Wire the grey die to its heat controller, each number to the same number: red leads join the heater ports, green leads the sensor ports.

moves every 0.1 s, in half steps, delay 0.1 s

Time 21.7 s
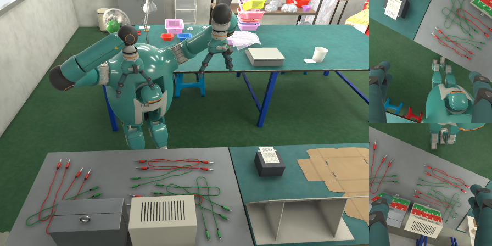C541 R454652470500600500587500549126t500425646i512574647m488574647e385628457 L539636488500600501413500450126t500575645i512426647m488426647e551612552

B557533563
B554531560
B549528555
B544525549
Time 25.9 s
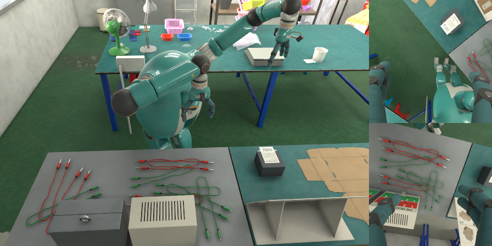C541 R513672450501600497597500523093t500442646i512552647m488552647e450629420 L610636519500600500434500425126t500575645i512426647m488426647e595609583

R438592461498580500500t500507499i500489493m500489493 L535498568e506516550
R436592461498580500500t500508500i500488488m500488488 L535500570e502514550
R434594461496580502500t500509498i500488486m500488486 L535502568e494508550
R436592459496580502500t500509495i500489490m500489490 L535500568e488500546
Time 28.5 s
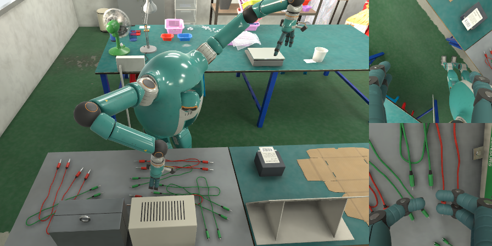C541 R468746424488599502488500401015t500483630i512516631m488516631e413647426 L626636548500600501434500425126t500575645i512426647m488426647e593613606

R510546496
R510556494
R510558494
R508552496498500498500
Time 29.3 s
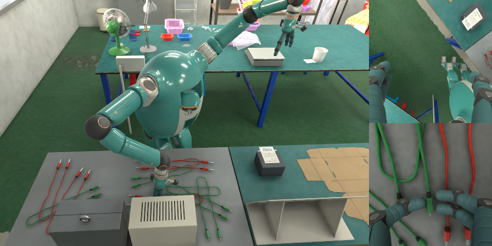C541 R471765422488599501488500401015t500483630i512516631m488516631e422656419 L626636548500600501434500425126t500575645i512426647m488426647e593613606

R500508500
hold
hold
hold
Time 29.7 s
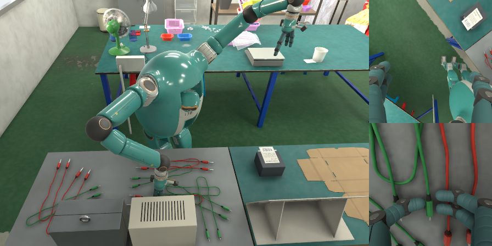C541 R471766422489599501488499401015t500483630i512516630m488516631e423658419 L626636548500600501434500425126t500575645i512426647m488426647e593613606

Rt500505500i500496501m500495500
hold
Rt500505500i500496501m500495500
Rt500499500i500496501
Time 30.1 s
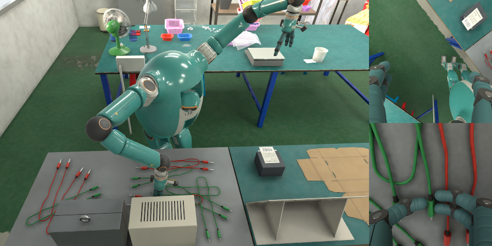C541 R471766422489599501488499401009t500487630i512514630m488513631e423658419 L626636548500600501434500425126t500575645i512426647m488426647e593613606

Ri500495501m500500499
hold
Ri500495501
Ri500495500
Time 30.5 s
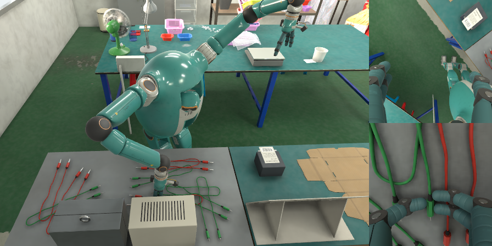C541 R471766422489599501488499401008t500486630i512510630m488512630e423658419 L626636548500600501434500425126t500575645i512426647m488426647e593613606

hold
Rt500505497i500497498m500496498
Rt500515491i500490494m500488494
Rt500523483i500483488m500482488
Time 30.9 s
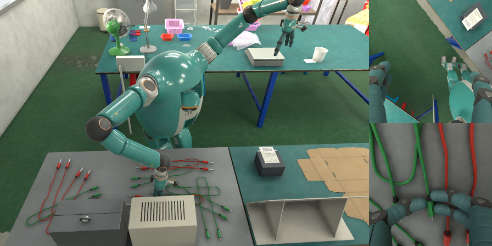C541 R471766422489599501488499401006t500486629i512508630m488511630e423658419 L626636548500600501434500425126t500575645i512426647m488426647e593613606

R500498502t500524481i500481487m500480487
R500490502t500523482i500480487
R500474502
R500458502t500523481i500480487m500479487
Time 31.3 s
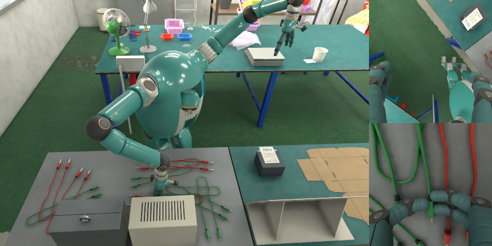C541 R471766422489599501488500401002t500489628i512508629m488511630e423657419 L626636548500600501434500425126t500575645i512426647m488426647e593613606

R498456500t500521484i500482489m500481489
R500468500t500518487i500484491m500483491
R500482500m500484491
hold
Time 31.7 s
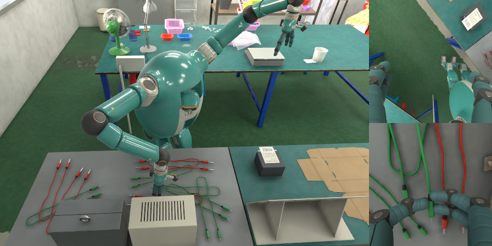C541 R471757422489599501488500401002t500489629i512507630m488510631e419653421 L625636548500600501434500425126t500575645i512426647m488426647e593613606

hold
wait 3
R500498500
R500482500
R500466500
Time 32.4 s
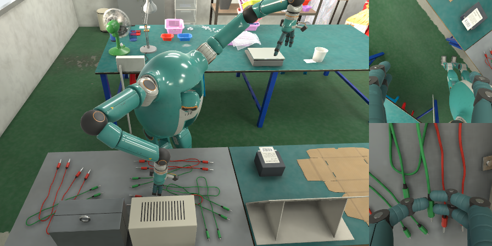C541 R471756422488599501488500401002t500489629i512507630m488510631e419653421 L626636548500600501434500425126t500575645i512426647m488426647e593613606

R502456498500494500500
R506458498500484500500
R514472493500460500500
R525490485500436500500
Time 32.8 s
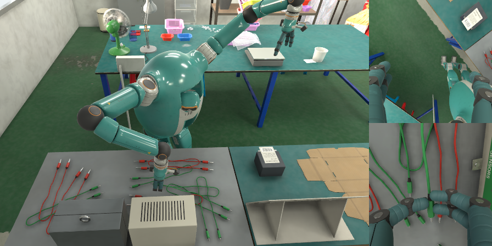C541 R472747422489599500497499400002t500489629i512507630m488510631e416649424 L625636548500600501434500425126t500575645i512426647m488426647e593613606

R533500481500418500500
R537500480500408498500
R537500480502404498500t500521484i500482488m500482488
R537500480502402498500t500523482i500480487m500480487e523500489
